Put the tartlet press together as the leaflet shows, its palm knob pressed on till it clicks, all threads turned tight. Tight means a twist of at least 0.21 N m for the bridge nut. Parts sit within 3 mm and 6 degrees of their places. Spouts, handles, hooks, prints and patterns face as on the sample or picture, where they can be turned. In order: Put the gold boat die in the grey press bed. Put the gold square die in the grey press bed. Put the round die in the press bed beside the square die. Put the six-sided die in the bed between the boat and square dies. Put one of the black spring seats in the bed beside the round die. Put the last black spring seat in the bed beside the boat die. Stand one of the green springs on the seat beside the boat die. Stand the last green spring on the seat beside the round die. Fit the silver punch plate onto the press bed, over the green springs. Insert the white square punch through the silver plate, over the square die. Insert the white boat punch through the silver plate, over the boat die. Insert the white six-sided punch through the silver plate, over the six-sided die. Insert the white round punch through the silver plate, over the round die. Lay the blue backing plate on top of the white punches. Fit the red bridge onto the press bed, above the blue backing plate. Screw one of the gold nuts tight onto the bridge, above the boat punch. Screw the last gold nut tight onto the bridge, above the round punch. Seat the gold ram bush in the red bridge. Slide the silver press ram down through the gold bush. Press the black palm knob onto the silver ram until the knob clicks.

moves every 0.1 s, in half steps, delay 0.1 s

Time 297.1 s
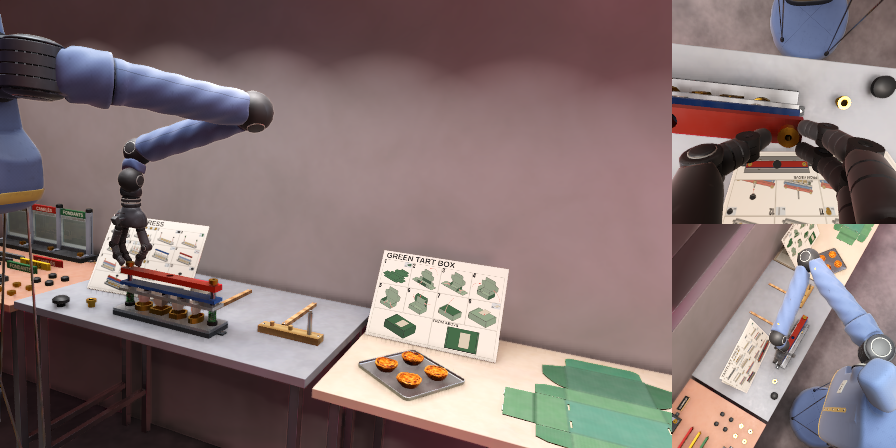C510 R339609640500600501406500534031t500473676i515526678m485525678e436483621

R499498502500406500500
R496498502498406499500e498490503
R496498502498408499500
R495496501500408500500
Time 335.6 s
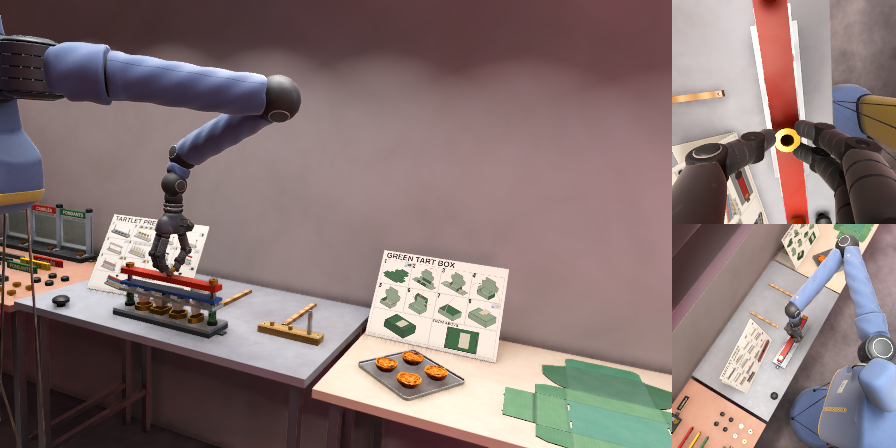C510 R377609626498600499446498416020t500479675i515522677m485522677e459476575

hold
Rt500509497i500493498m500492498
Rt500499500i500499500m500499500
R497498498t500498500i500501500m500501500
R497494498t500497500i500502500m500502500
R498484499t500498500i500503500m500503500
R498474499
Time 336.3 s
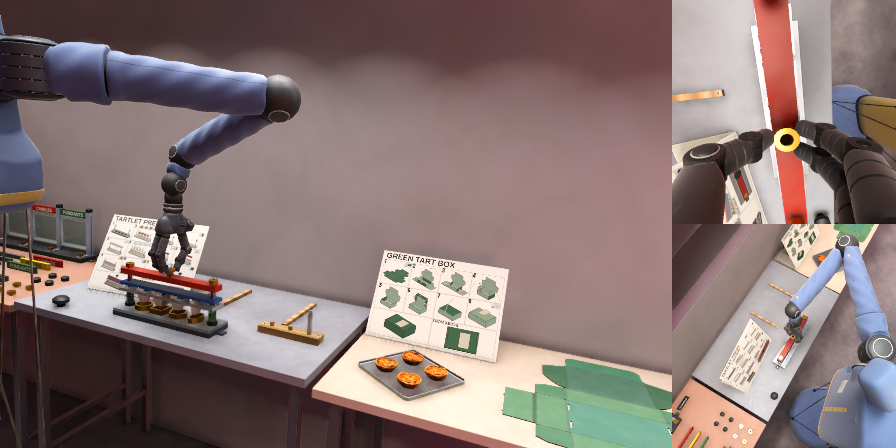C510 R377609626498600499447498415024t500477676i515523677m485523678e459476575

R496474500502500497500
R495480501t500498500
R495488501502500497500t500497500m500501500
R497494501501500498500
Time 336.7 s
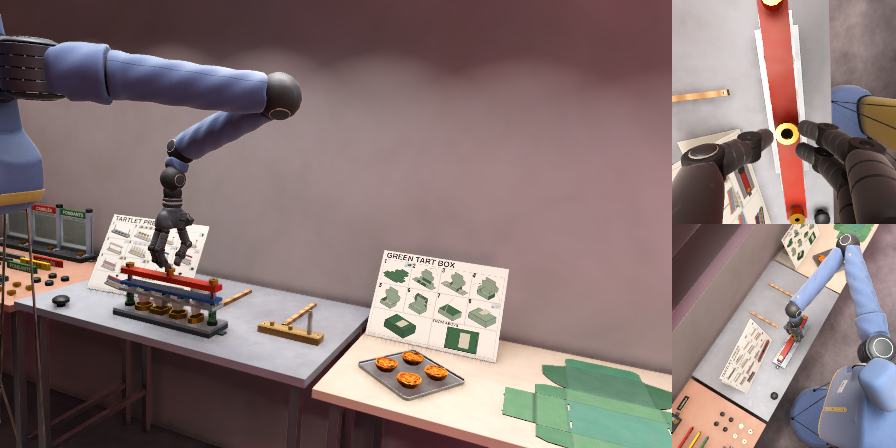C510 R376604626499600500447500415028t500475676i515526677m485526678e459474575

Rt500498501i500501501
hold
Rt500503500i500497500m500496500
R497498498t500505500i500495500
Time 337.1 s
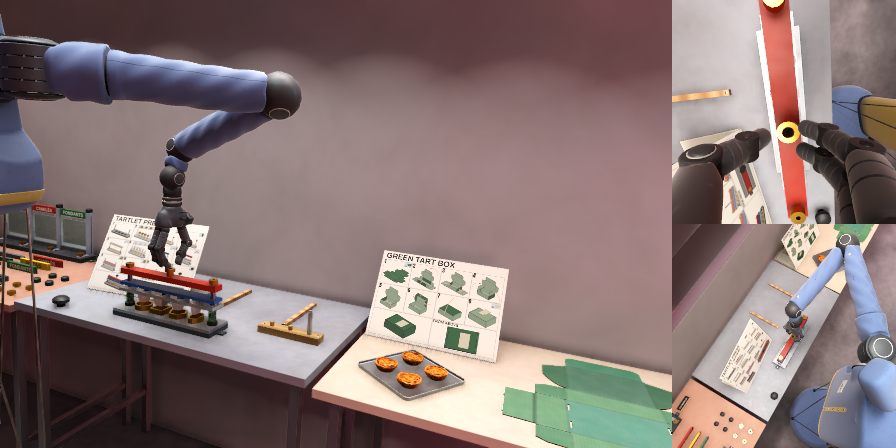C510 R377604626500600500447500415032t500472677i515527678m485526678e459474575

Rt500505500i500495500m500496500
Rt500504500i500496500m500496500
Rt500505500i500495500m500496500
Rt500505500i500495500m500496500
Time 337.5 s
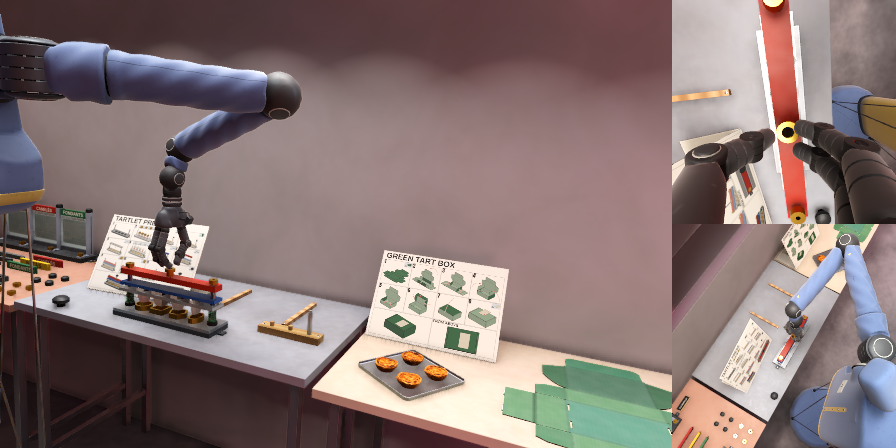C510 R376604626500600500447500415022t500477676i515522678m485522678e459474575

Rt500505500i500495500m500496500
Rt500505500i500495500m500496500
Rt500505500i500495500m500496500
Rt500505500i500495500m500496500
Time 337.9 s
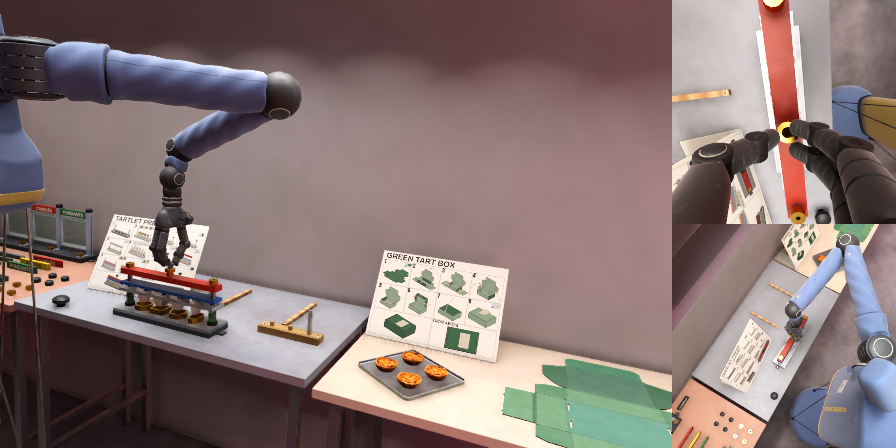C510 R376604626500600500447500415010t500484676i515515678m485517678e459474575

Rt500505500i500495500m500496500
Rt500505500i500495500m500496500
Rt500504500i500495500m500495500
Rm500495500
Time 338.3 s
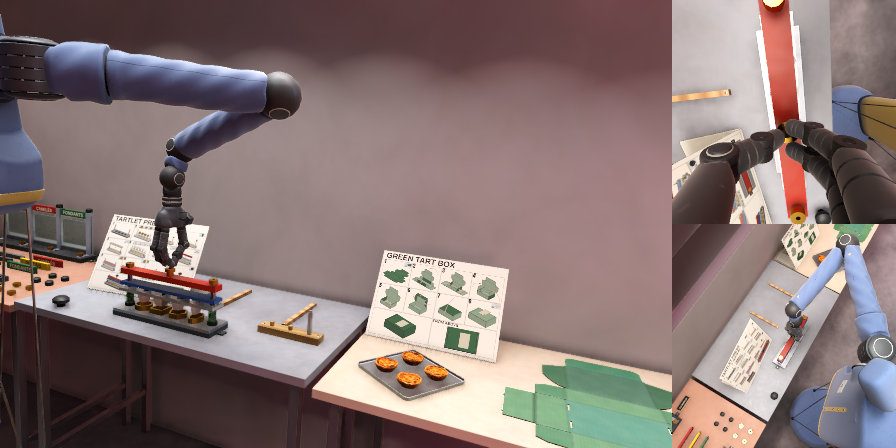C510 R376604626500600500447500415000t500490676i515510678m485512678e459474575

Rm500495500
R497500498t500504499i500497499m500498499
R497502498t500514493i500489495m500491495
R497504498t500522488i500482491m500485492
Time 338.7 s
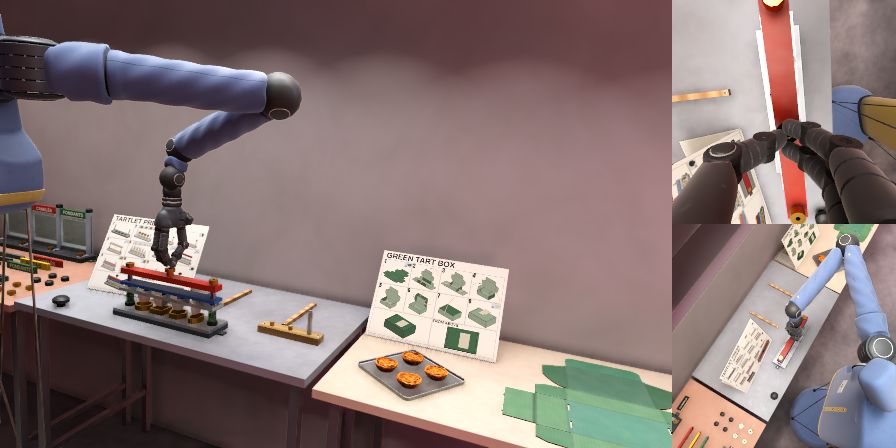C510 R376604626500600500447500415000t500492676i515507678m485508678e459474575

R498504499t500524486i500479490m500482491
R498506499t500520488i500483491m500485493
R498508499t500513493i500488495m500491496
R497512498t500515491i500488494m500490495
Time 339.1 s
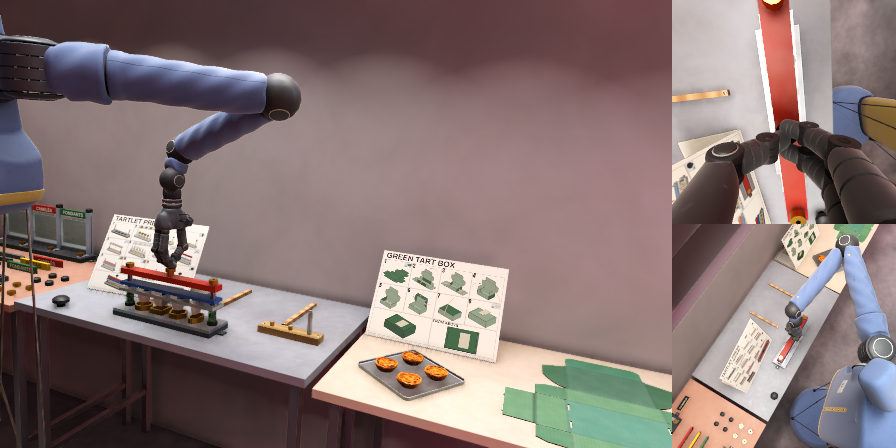C510 R377606626500600500447500415000t500497674i515504676m485505676e459474576

R497516498t500526483i500478488m500480489
R498518499t500528481i500477487m500478488
R498518499t500527482m500479489
R497518498i500477488
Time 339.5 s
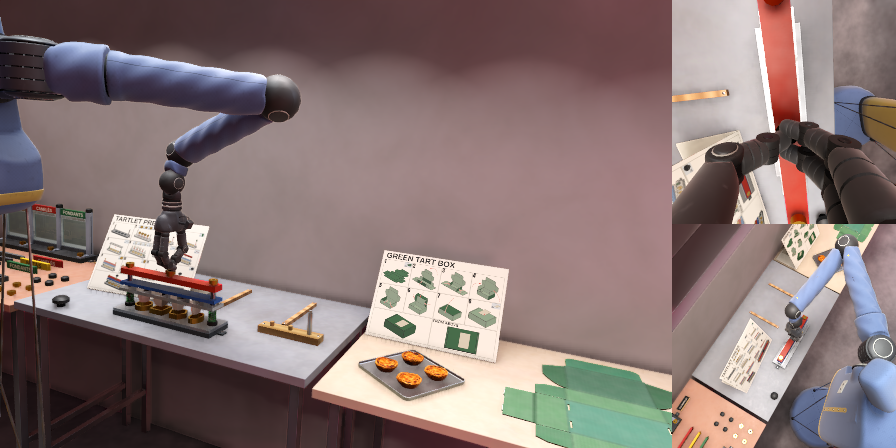C510 R377608627500600500447501415000t500497674i515504676m485504675e459476576

R498518496
R497518498e501506498
R498522499e501508498
Re504510493
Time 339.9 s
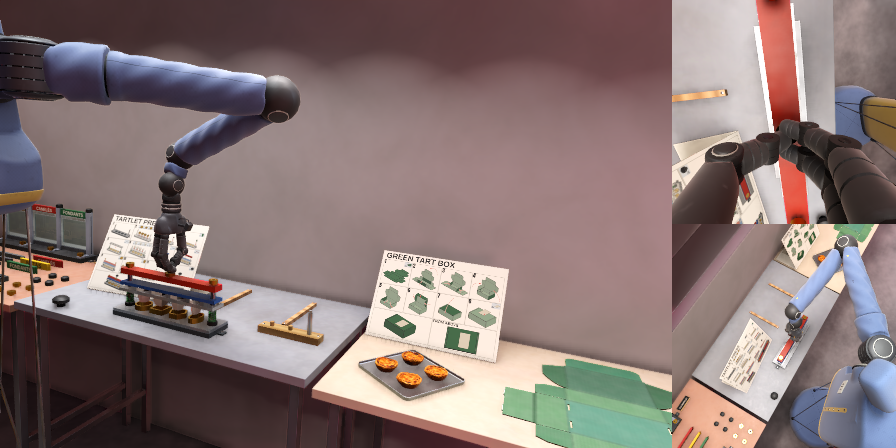C510 R376609626500600501447501415000t500498673i515504676m485505675e459476577

hold
hold
hold
R499498497t500526484i500478489
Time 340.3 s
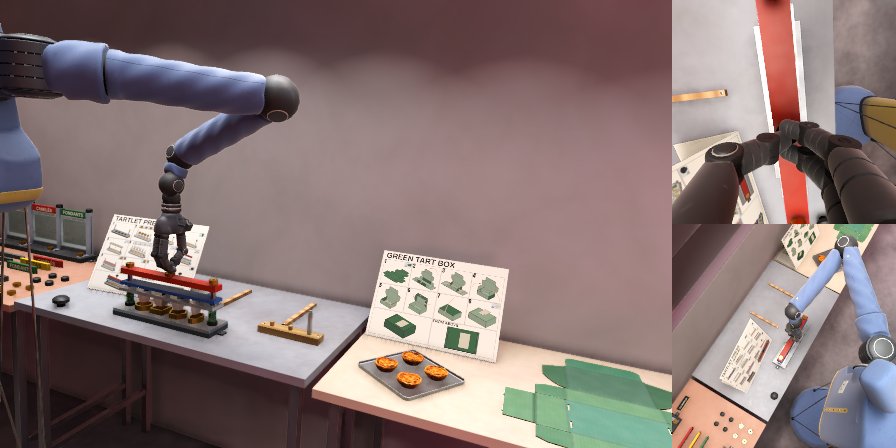C510 R376609626500600500447501415000t500498673i515504676m485505675e458476577

R501472498t500516490i500487493m500488494
R512442495t500496499i500504499m500504500
R527426490t500482503i500516502m500515503
R558450483t500481503i500516502m500516502
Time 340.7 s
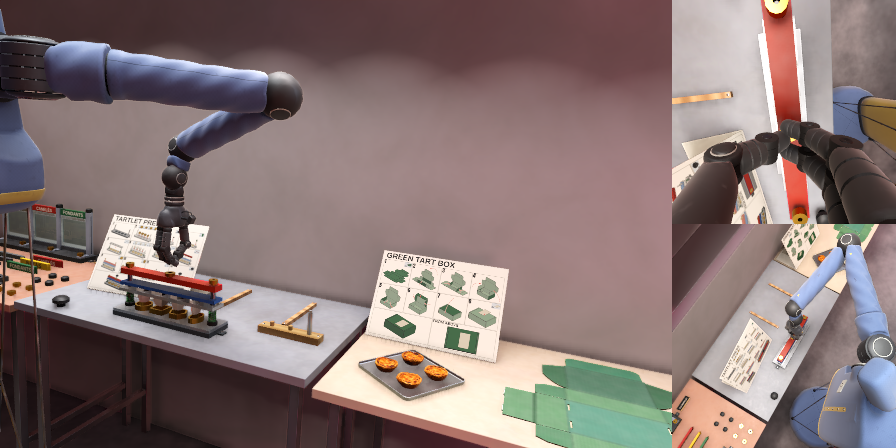C510 R378604627500600500447500415000t500496674i515505676m485505676e460474573

R589484478500500500500m500513502
R605502478m500506501
R607506479
R605506478500500500500i500501500
